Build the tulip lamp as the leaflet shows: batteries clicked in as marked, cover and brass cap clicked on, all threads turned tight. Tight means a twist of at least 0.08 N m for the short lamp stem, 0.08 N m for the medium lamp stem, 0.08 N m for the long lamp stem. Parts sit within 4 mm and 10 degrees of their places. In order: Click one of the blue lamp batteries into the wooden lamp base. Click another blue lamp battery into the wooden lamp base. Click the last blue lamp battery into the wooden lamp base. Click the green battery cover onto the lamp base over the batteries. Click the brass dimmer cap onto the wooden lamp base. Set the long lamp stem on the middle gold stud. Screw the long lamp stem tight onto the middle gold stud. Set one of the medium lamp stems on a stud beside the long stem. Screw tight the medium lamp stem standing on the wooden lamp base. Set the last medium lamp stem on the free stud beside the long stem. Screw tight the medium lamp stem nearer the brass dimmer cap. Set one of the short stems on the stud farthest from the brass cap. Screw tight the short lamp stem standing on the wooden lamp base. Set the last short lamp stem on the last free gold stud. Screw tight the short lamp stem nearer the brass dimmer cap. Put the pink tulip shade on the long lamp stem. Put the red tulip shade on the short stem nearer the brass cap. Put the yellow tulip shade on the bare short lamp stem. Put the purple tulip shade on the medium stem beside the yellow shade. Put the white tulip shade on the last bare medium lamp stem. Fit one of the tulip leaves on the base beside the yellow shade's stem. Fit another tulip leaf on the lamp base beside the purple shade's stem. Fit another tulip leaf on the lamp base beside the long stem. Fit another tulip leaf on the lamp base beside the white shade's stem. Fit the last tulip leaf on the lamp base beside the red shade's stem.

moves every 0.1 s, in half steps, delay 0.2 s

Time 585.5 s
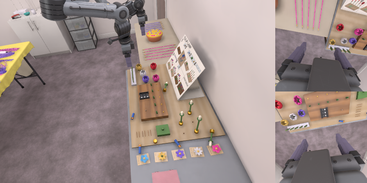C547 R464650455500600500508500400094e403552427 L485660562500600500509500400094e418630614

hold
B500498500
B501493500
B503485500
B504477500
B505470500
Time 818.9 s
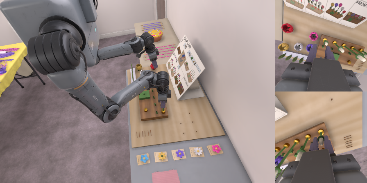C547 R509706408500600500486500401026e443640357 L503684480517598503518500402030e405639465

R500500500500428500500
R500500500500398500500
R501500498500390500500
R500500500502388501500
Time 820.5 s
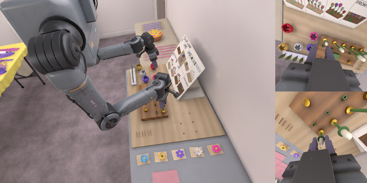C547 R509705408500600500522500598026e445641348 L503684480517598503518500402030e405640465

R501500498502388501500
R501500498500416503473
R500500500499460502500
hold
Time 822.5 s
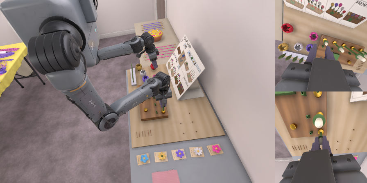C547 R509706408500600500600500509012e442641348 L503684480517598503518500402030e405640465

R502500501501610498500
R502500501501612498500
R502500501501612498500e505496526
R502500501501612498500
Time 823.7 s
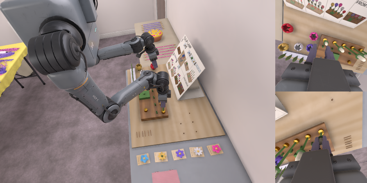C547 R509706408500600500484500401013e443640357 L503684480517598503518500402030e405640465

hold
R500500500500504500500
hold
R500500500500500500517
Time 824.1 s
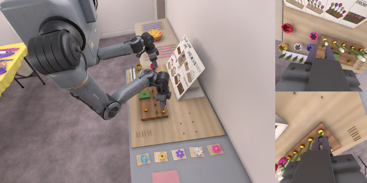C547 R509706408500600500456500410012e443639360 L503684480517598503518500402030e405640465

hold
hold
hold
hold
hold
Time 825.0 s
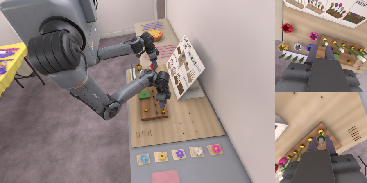C547 R509705408500600500456500410029e444639360 L503684480517598503518500402030e405640465

R500464500
R497480500
hold
hold
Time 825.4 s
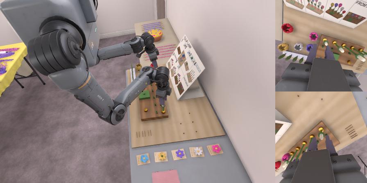C547 R510697408500600500456500410029e451639352 L503684480517598503518500402030e406640465

R500500500
R500498500
R500490500e500490497 L500490500e500490497
R500474500e498474499 L500474500e500474497
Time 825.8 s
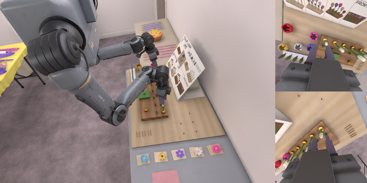C547 R509696408500600500456500410029e452639351 L503684480517598503518500402030e405640465

R500460500e501462498 L500460500e500462500
R502452501e508458493 L500452500e501460506
R500452500e508460493 L500452500e501460506
R500458500e502460497 L500458500e502460501
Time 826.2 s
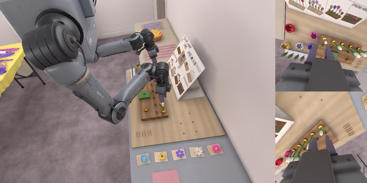C547 R509689408500600500456500410029e452634350 L503677480517598503518500402030e405635465

R500462500e499460502 L500462500e501460498
R500470500e491462508 L500470500e499460494
R500484500e489472511 L500484500e500470493
Re492490507 Le500488497
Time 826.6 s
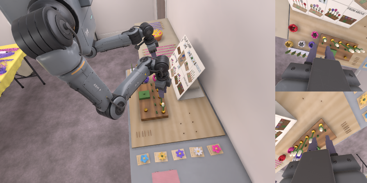C547 R510679408500600500456500410029e453623350 L503667480517598503518500402030e405624465

hold
hold
hold
R502502481500504500500 L501516506503516502535
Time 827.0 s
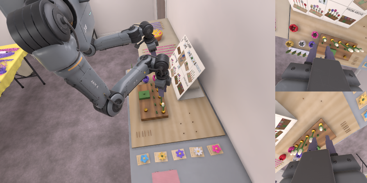C547 R509678408500600500456500410029e452622351 L503667480517598503518500402030e405622465

R503504460500512500500 L500534510506536505500
R505508431500518500500 L500556513507558508500
R507510409500524500500e468508450 L501576521509578512500
R508510395500528500500e462506451 L502586524509590512500
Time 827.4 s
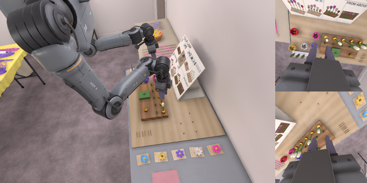C547 R510679402500600500451500413029e451622348 L503672482515599503499503400030e406622463

R507510392500530500500e464504462 L498590526509596512500
R509512393500530500500e462502471 L499590527506596512500
R508512395498528499500e458502483 L499588527503592512500
R508510405498526499500e465500490 L500576523501582508500
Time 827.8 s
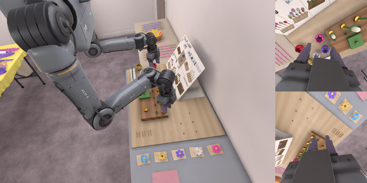C547 R512681378500600501433501426029e443624339 L503692487507600502434506425065e412623462

R505510421499522502500e477500497 L499562517500566507500
R503508447499514502500e487500500 L500546510499538504500
R504504468498508499500e494500501 L502532504500514500500
R502502484 L499516502
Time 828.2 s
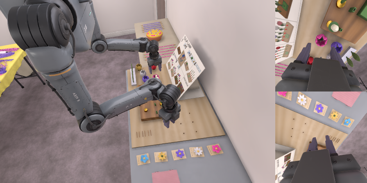C547 R513684359499600500421500439029e435624337 L503708492500600500404500472065e420624472

R499500494500502500500
L500500500
hold
L500504500
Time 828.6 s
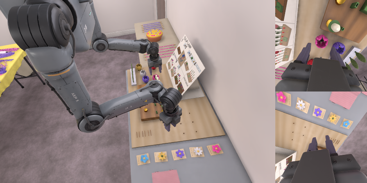C547 R513684355500600500419500441029e434624337 L503711492500600500403500475065e422624475

L500520497500498500500
L502538494500496500500
L501550496
L501552498
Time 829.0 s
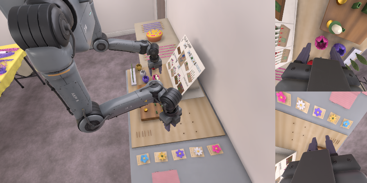C547 R513684356500600500419500441029e434624337 L503716491500600500404500474065e423623476

L500542500
L498528499
L500514500
L499504502
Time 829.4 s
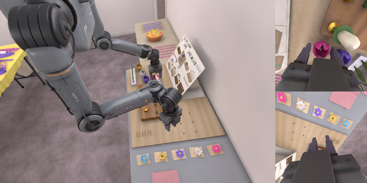C547 R513684356500600500419500441029e434624337 L503725491500600500404500473065e428623478

hold
L500500500500500500482
L500500500
hold
hold
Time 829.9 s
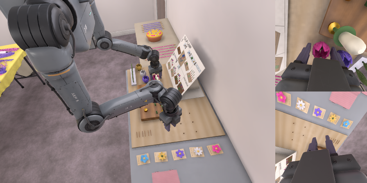C547 R513684356500600500419500441029e434624337 L503726491500600500404500473065e428623478

hold
hold
L500500500500500500497
hold
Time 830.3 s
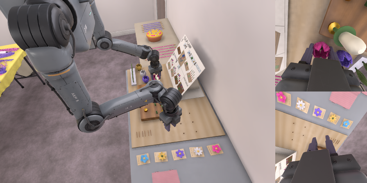C547 R513684356500600500419500441029e434624337 L503726491500600500404500473048e428623478

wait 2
L500478500
L500450500
L500422500500510500500
L501398498500518500500
L501384498499524502500
